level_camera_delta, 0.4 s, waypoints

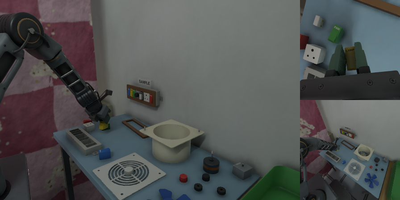R -225 356 924, 22 76 61, 91 6 -40, 20. Base. Camera 1242, 0 27 96, 100 1 0

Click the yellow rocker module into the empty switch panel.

R409496487492539496480 B500500500
